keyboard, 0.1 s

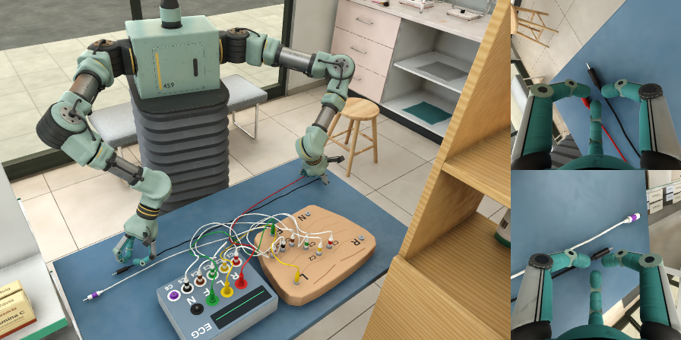R -327 900 724, -35 84 -42, -94 -27 23, 20, tips 0 -18 132, 16 9 132, -16 9 133. L 271 901 1153, 30 84 45, 49 27 -83, 19, tips 0 18 132, 15 -9 133, -15 -9 133. Base. Camera 929, 2 61 79, 100 -4 0

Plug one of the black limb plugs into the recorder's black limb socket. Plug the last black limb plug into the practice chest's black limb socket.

R> a1 f5 s2 x6 L> d2 f5 w2 x5 index -1 1 0 middle 1 1 0
